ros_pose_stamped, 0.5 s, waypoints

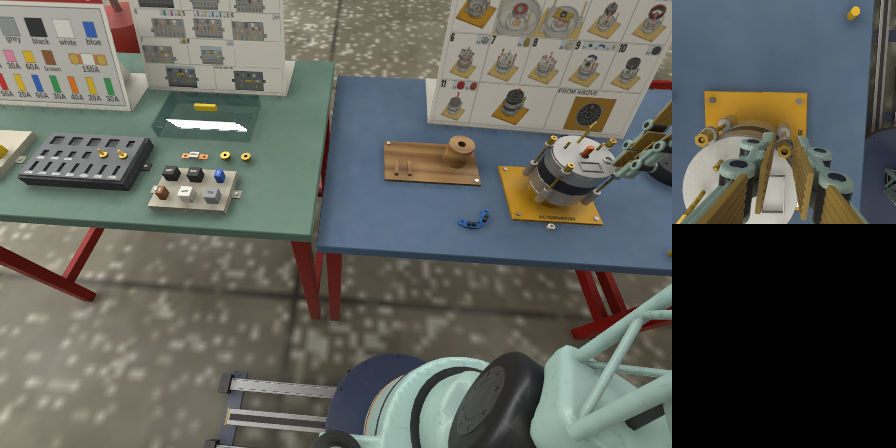R 527 -367 977, 0 0 -100, -99 13 0, 20. Base. Camera 49 215 1443, 53 3 -85, 7 -100 0
pose: {position: {x: 0.5266, y: -0.3672, z: 0.9766}, orientation: {x: 0.659, y: -0.752, z: 0.000, w: 0.002}}
gripper: {position: 0.0204}
base: {forward: 0.0000, left: 0.0000, turn_left: 0.000}

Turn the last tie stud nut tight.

pose: {position: {x: 0.5266, y: -0.3673, z: 0.9764}, orientation: {x: 0.743, y: -0.669, z: 0.000, w: 0.002}}
gripper: {position: 0.0084}
base: {forward: 0.0000, left: -0.0001, turn_left: 0.000}
